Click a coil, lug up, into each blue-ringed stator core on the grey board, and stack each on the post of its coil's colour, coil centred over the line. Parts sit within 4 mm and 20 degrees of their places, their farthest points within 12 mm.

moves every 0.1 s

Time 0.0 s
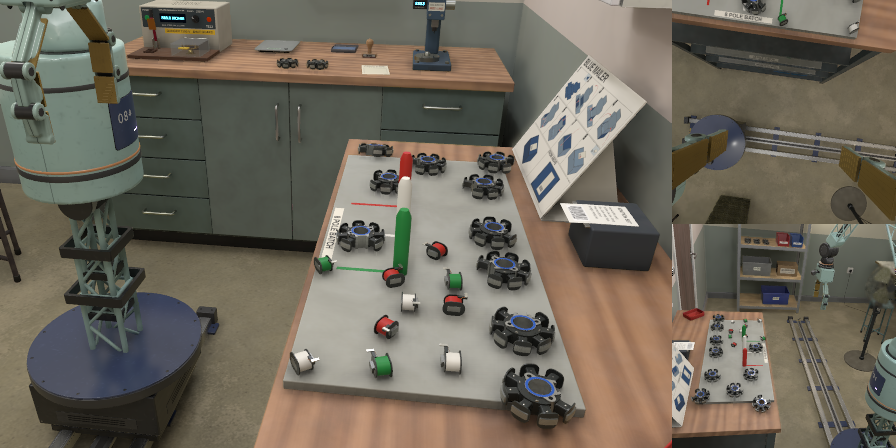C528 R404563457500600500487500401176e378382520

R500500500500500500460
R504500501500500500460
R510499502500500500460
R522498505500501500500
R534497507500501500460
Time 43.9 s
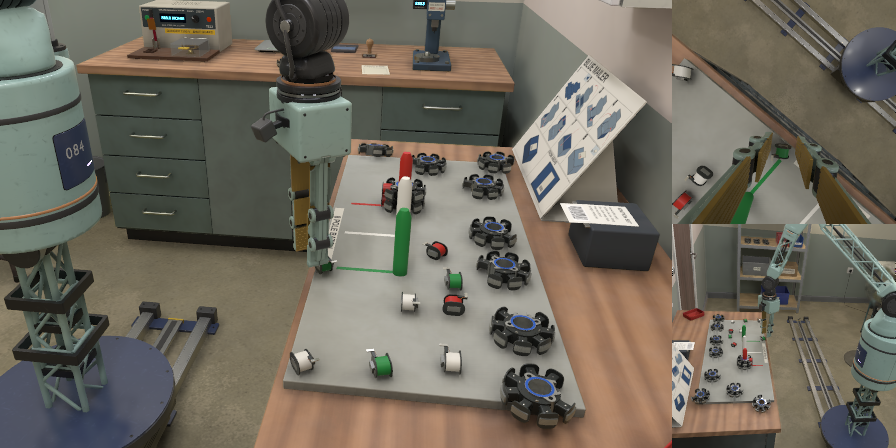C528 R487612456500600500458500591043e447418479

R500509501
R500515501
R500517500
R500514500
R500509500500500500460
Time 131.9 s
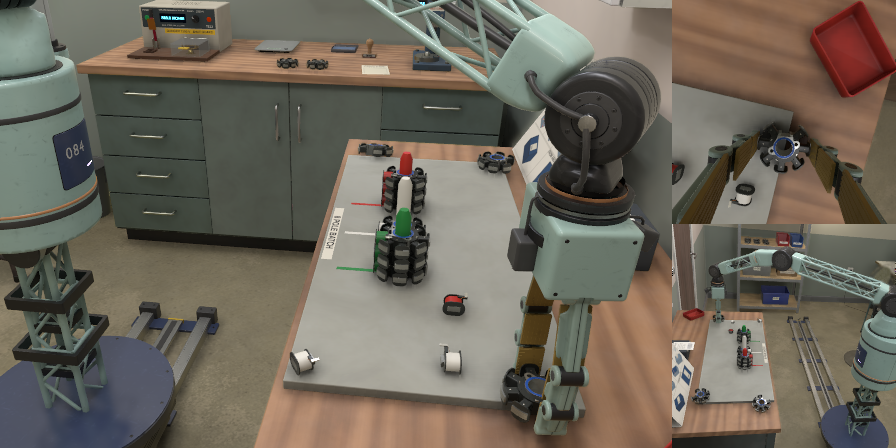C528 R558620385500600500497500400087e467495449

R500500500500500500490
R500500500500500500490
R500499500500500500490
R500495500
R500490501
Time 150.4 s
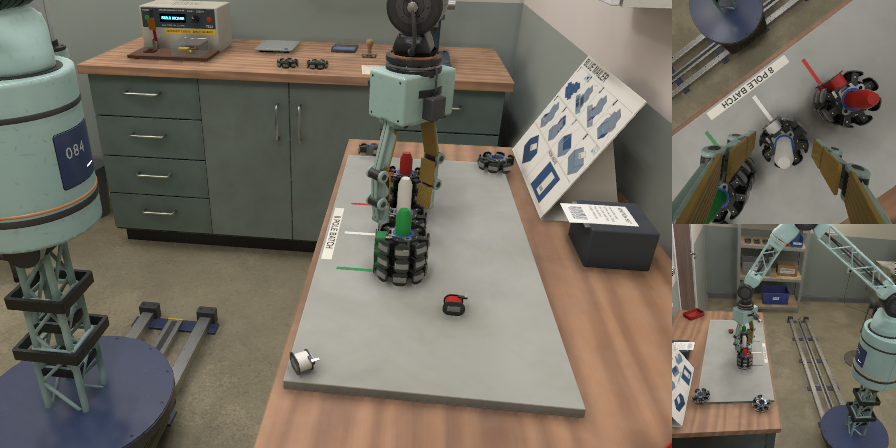C528 R528608489500600500578500562099e464425507

R503455505500501500500
R507455510
R515461520500502501500
R523471531500503501500
R532485542500504501500
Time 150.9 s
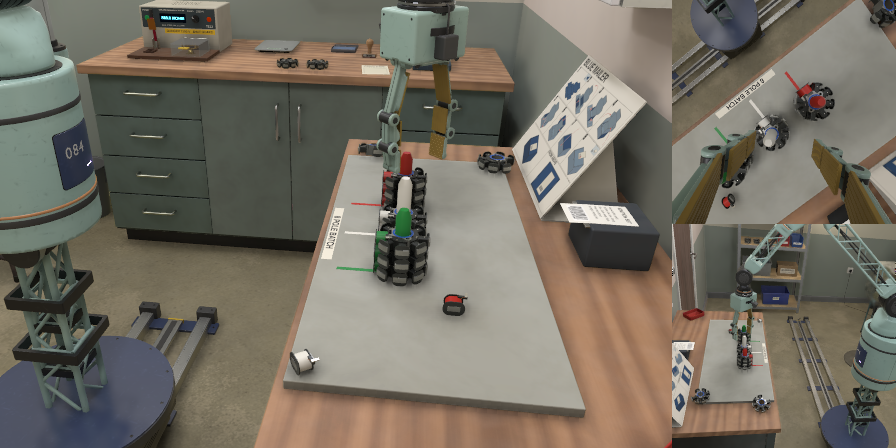C528 R534586497501600500580499560099e457413515

R537495549500505501500
R540500553500505501500
R540503554501505500500
R540505553501505499500
R539510552501505498500
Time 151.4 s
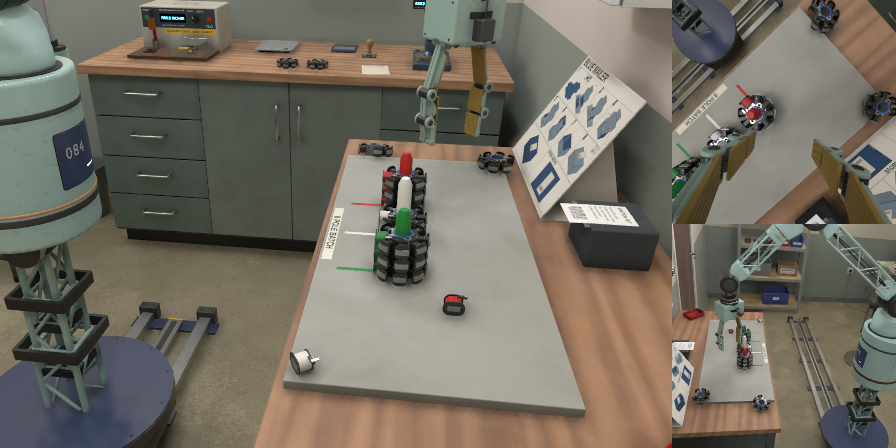C528 R554585524498600499586502552099e467423532

R539517553501505498500
R539522552501505498500
R539529551501505498500
R538533550501505498500
R537535550501505498500
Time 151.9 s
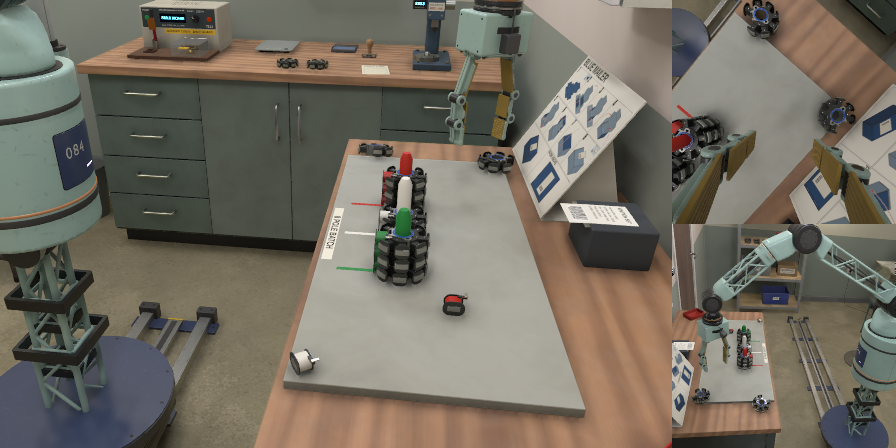C528 R574597551498600499590503543099e481444548

R536534549501505497500
R533529545501504497500
R529524538501503497500
R521517527502502497500
R513511516502502497500
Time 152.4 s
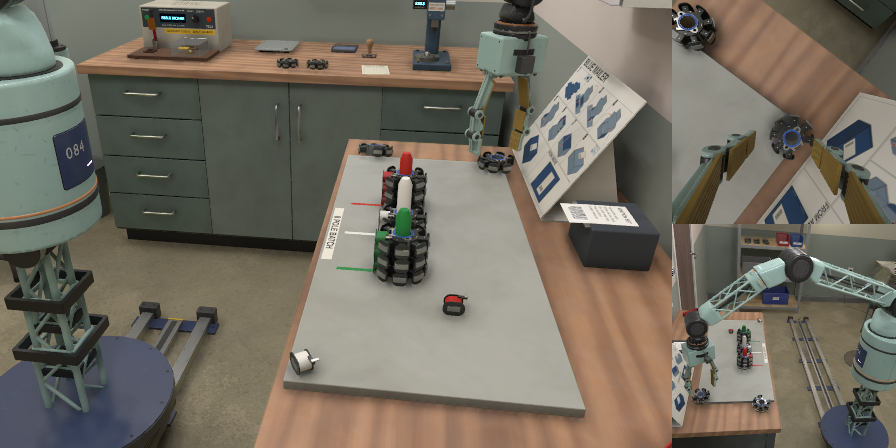C528 R590611572498600499593503536099e490468561

R506504506
R502502502501500498500
hold
hold
R501504500
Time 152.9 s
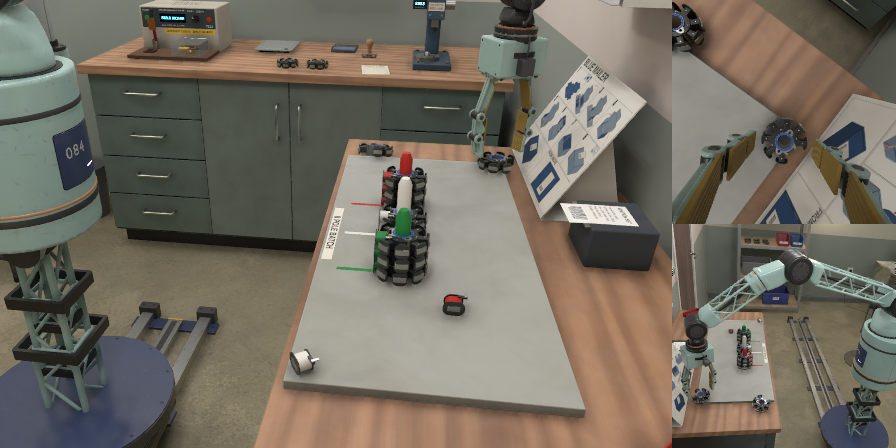C528 R592612574500600500593500536099e490469562

R501509500
R501516500
R500518500
R500514500
R500508500
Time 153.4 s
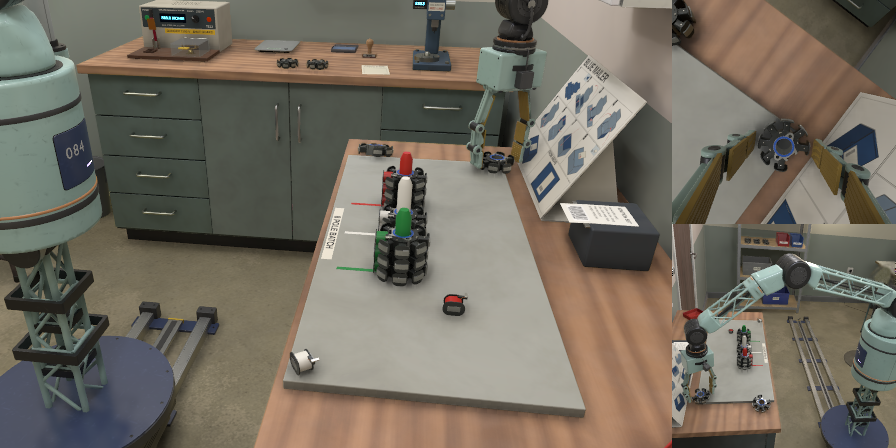C528 R592619574500600500593500536099e492474562

R500503500
hold
hold
R500499500500500500460
R500500500500500500460
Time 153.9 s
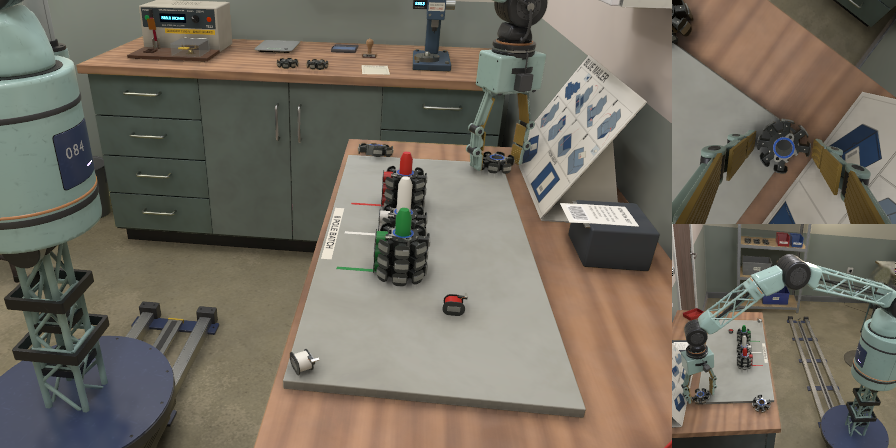C528 R592620574500600500593500536099e492474562

R500500500500500500460
R500500500500500500460
R500500500500500500460
R500500500500500500490
R500499500500500500490
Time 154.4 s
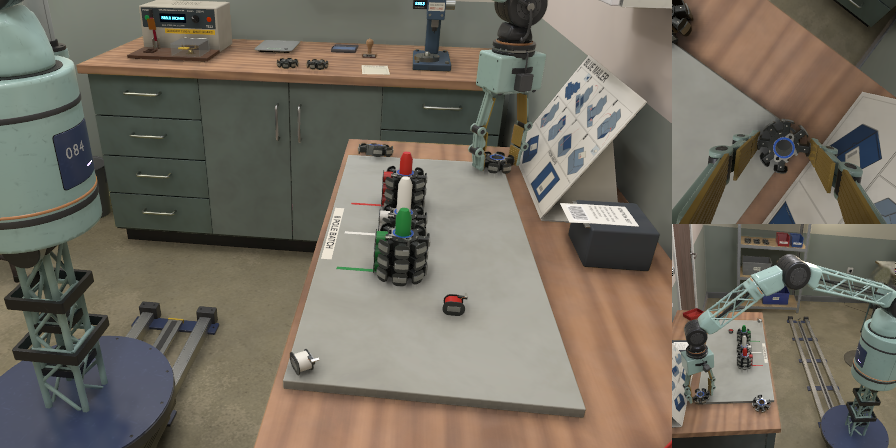C528 R592620574500600500593500536086e492474562

R500494500500500500490
R499489500
R494488498
R488493495
R480498491
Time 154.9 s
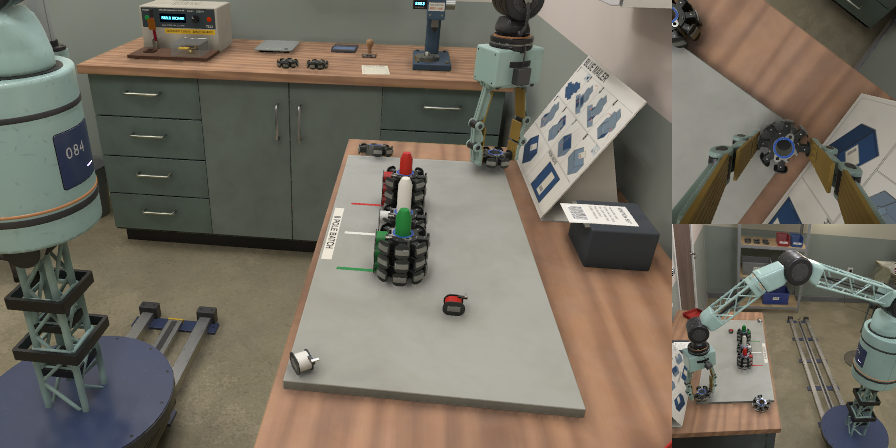C528 R590616573500600500593500536086e490468561

R476500490
R482504492
R491505496
R498505499
hold
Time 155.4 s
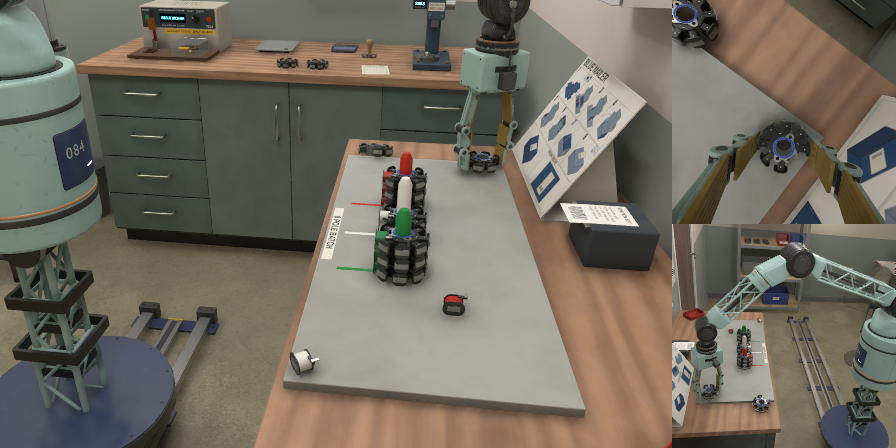C528 R582618570500600500593500536086e488463560

hold
hold
R500502500
R500504500
R500505500
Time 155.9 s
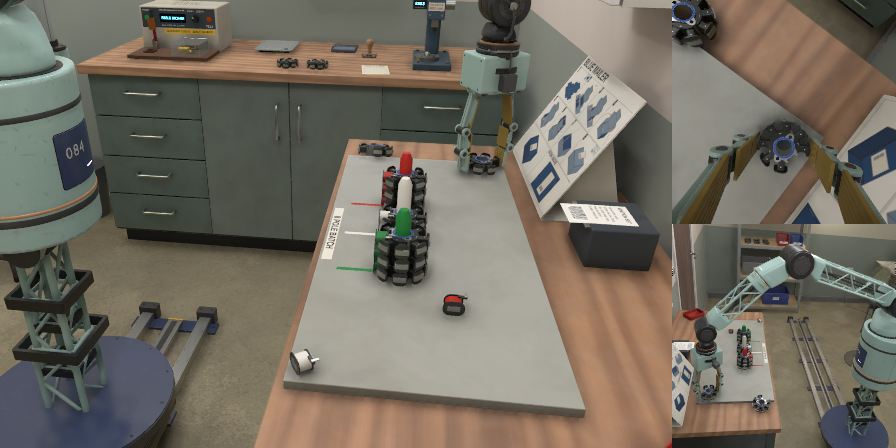C528 R582619570500600500593500536086e489464560

R500503500500500500513
hold
hold
hold
hold
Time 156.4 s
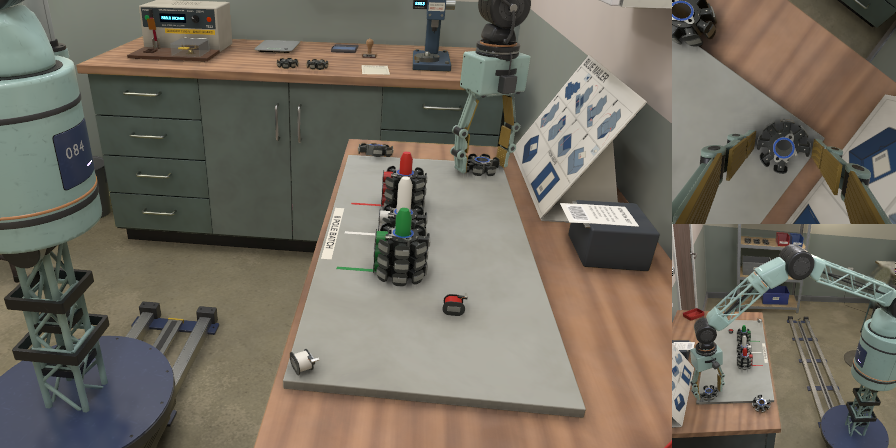C528 R582620570500600500593500536099e489464560

hold
R500499500
R500494500
R499487500
R495478502499501500500
R488474505499502500500
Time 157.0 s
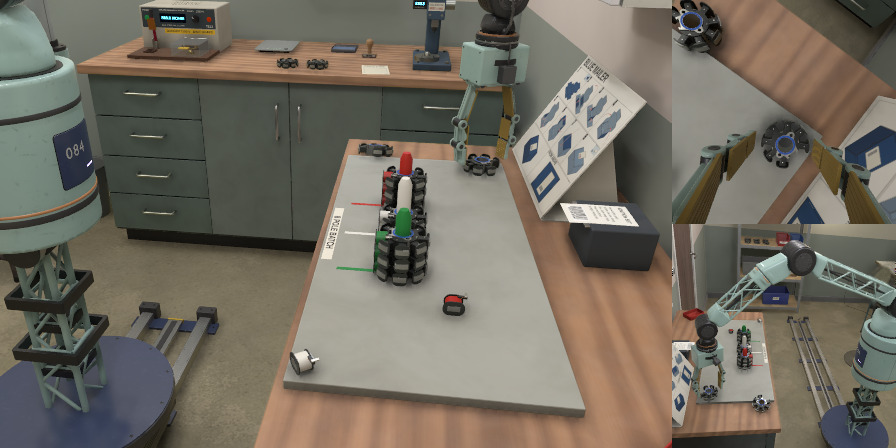C528 R581613571500600499594500535099e487460560

R477479512497503501500
R465489517496505501500
R454497523494507502500
R446498526493509502500
R443499528493509502500
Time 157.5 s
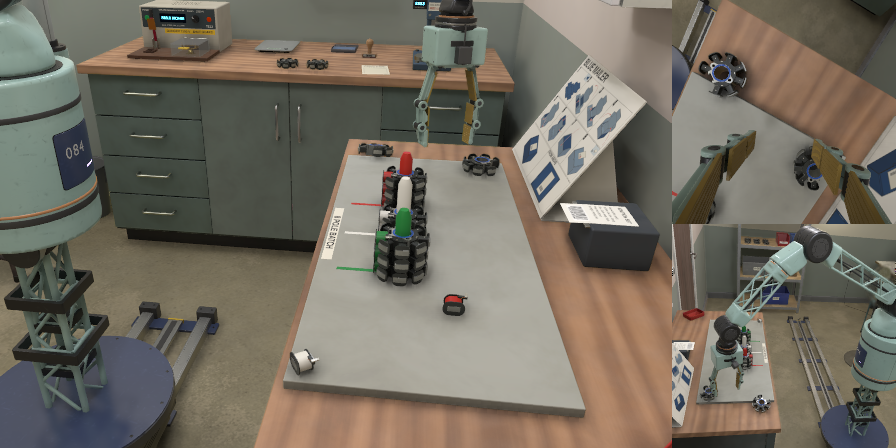C528 R559609582500600491597502523099e478443570

R441501529493509503500
R441502528492509503500
R443505528492509503500
R449508524493508502500
R458509520495506502500
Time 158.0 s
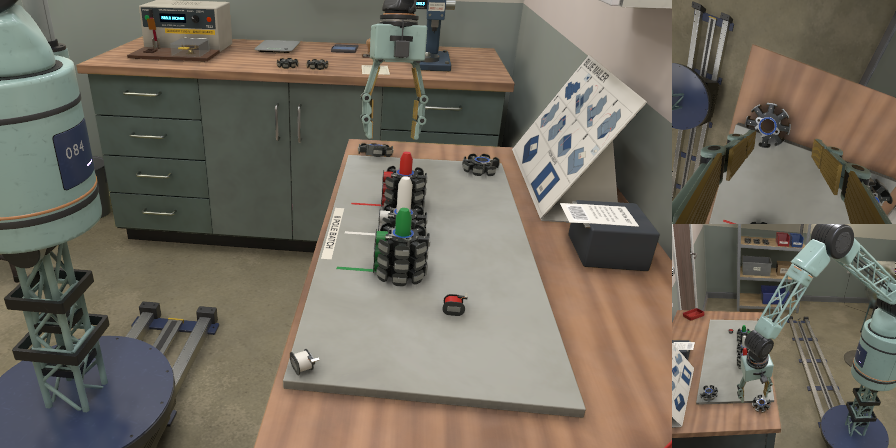C528 R530611596498598480600504507099e467433588

R471508514496504503500
R482505509498503503500
R492503504499502502500
hold
hold
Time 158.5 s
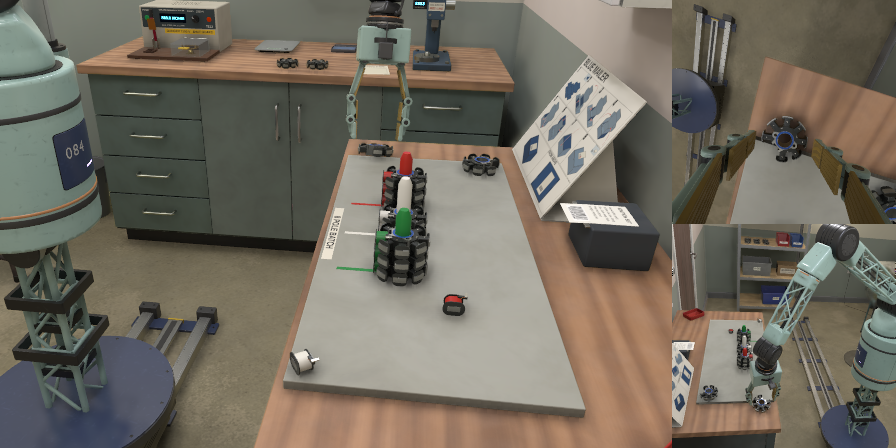C528 R523613599495597477600506503099e465433594

hold
R500504500
R501509499
R500515497
R499518496
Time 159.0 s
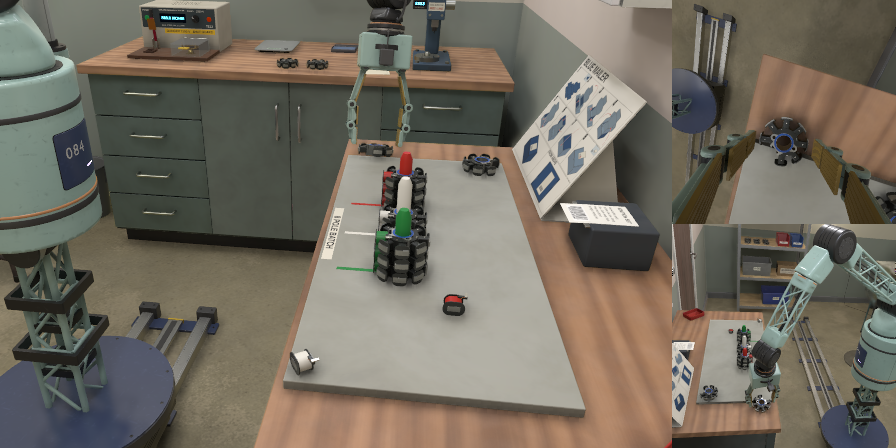C528 R523617598494597477600507503099e467436594

R499515497
R500508498
hold
hold
hold
R500500500500501500460
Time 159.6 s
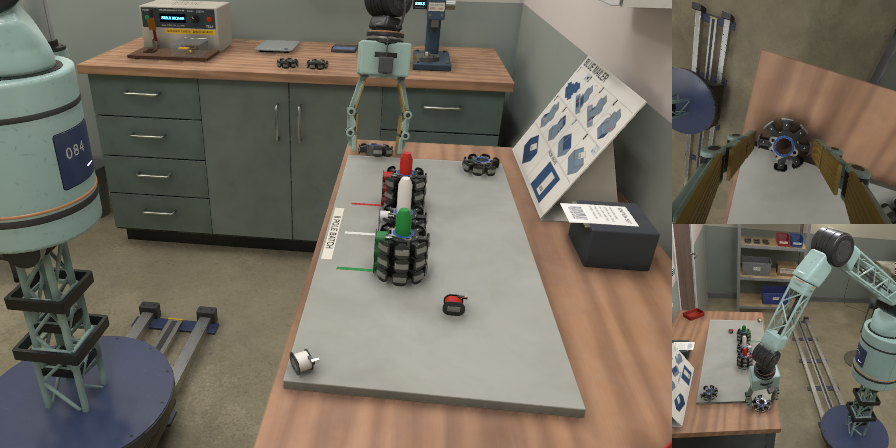C528 R523620597495597477600506503099e468439594

R500500500500501500460
R500501500500500500460
R500500500500499500460
R500500500500500500490
R500500500500500500490
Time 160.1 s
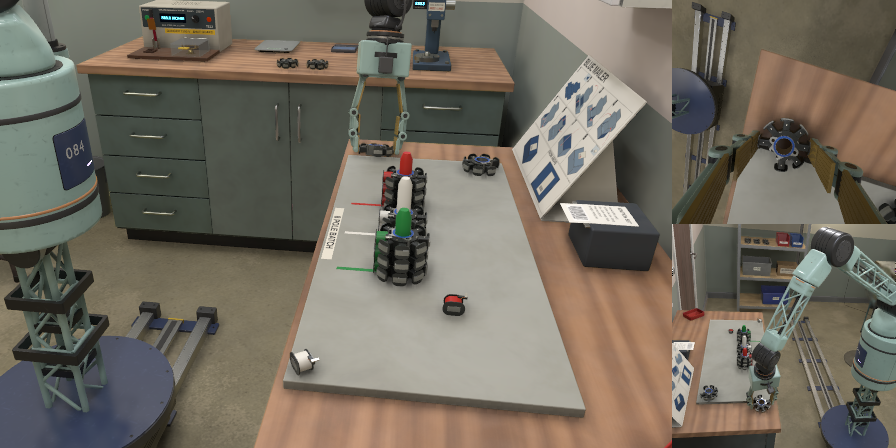C528 R523621597494597477600506503086e468439594

R500499500500500500490
R500494500
R500489499
R499489495502500499500
R498492487505500499500
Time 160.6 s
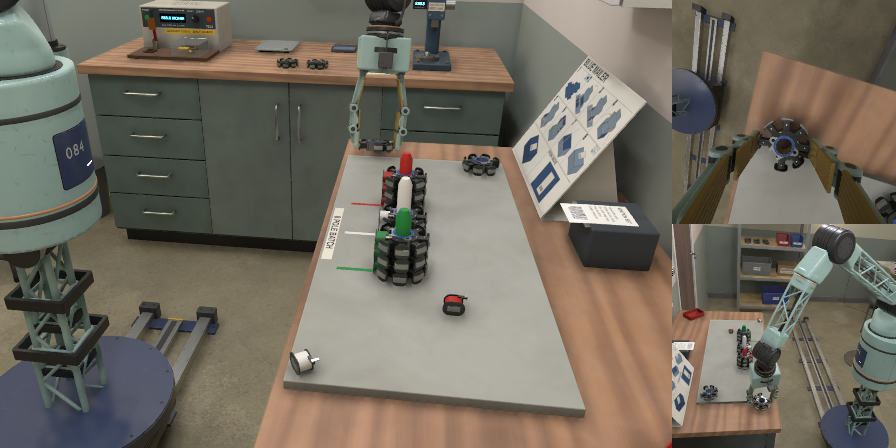C528 R523617597495597478600505503086e467436593

R496496473509500498500
R496498462513501498500
R495499461514501498500
R496500467512501498500
R497502480507501499500
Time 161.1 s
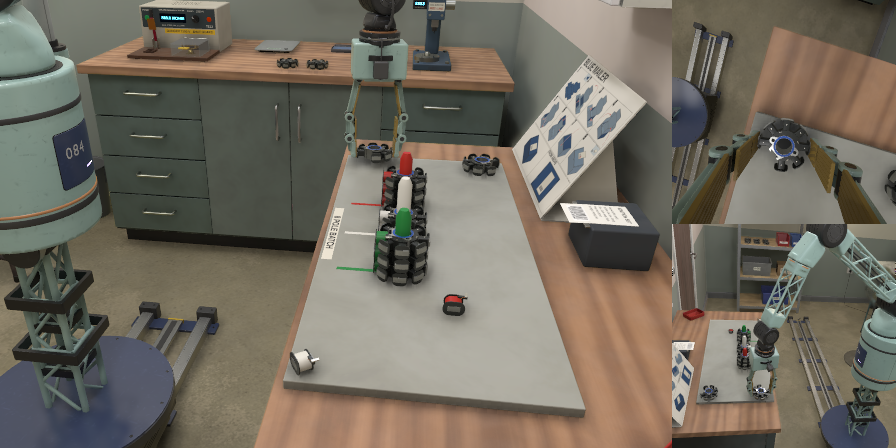C528 R521617580500600498600500503086e467427571

R499504491
R500504498
hold
hold
hold
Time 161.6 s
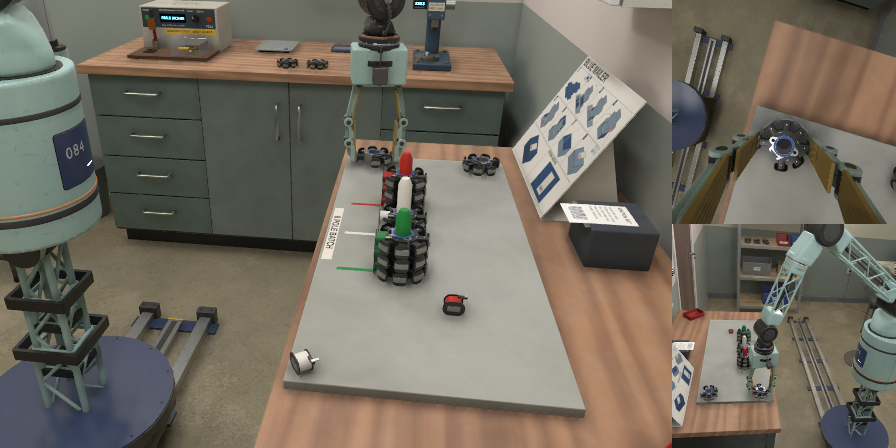C528 R520618578500600499600500502086e468428569

R500501500
R500504500
R500504500
R500502500501500500512
hold
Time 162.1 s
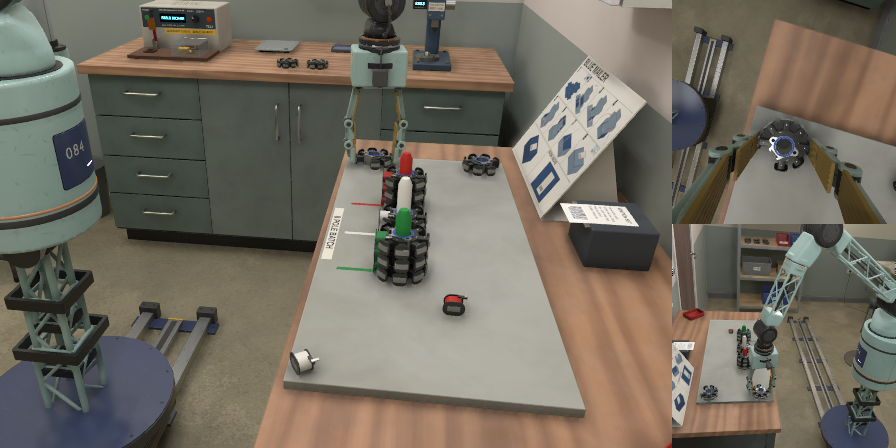C528 R520619578500600500600500502086e469429568

hold
R500502500
hold
hold
R500498500
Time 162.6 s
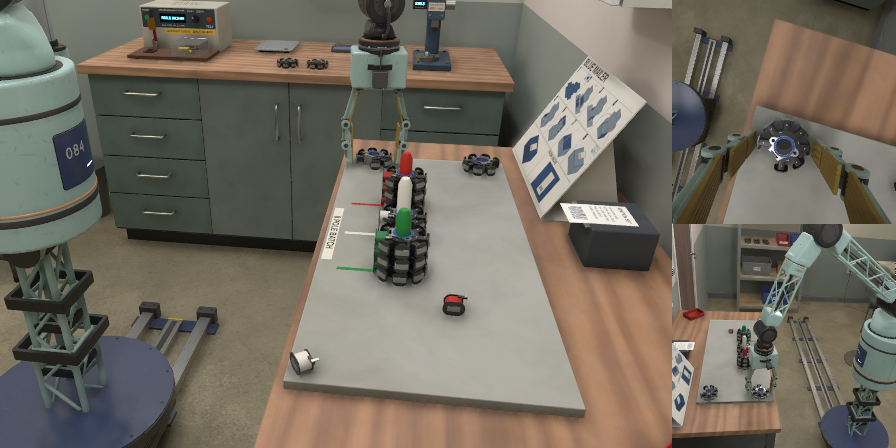C528 R520620578500600500600500502098e469429568

R500493500
R500486499
R497477494500504500500
R493473486500510500460
R488479472500519500460
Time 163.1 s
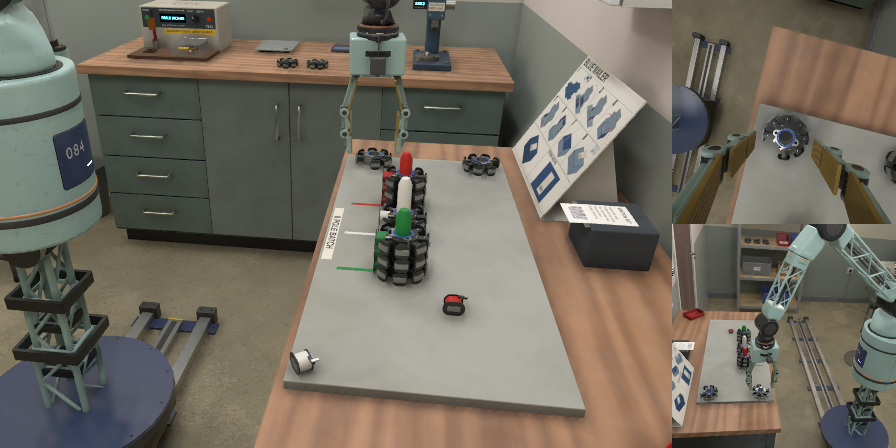C528 R519611575501600500600499496098e464421565

R483489459500528501460
R479497447500537501460
R476499440500542501470
R476500437500544501500
R478501436499545501500
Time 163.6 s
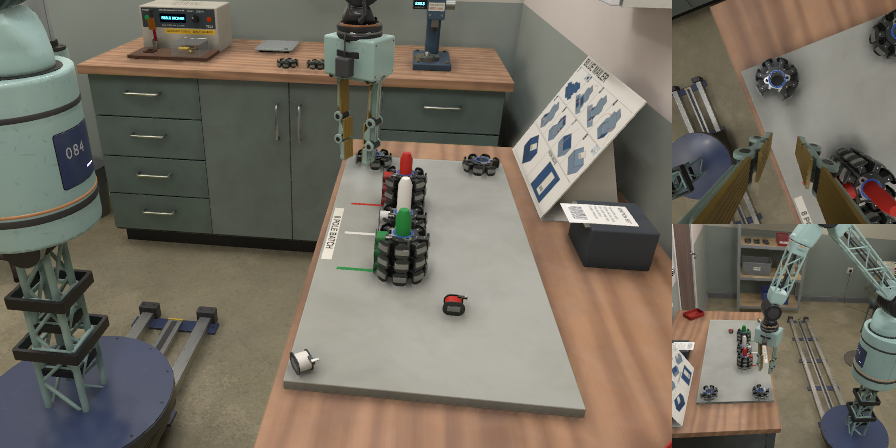C528 R508608547501600501575500434043e461414546

R479501436499545501500
R479500436499544502500
R480500435499544502500
R482500435498545501500
R483500435498545501500
